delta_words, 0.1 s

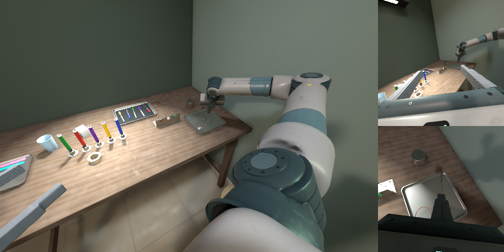R 128 502 768, 2 86 52, 100 0 -4, 0. L -338 292 168, 34 7 94, 94 0 -34, 128. Camera 1365, 0 63 77, 100 0 0

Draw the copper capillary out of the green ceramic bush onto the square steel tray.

R right 12 down 24 away 4 tipnear 2 L right 0 tipaway 0
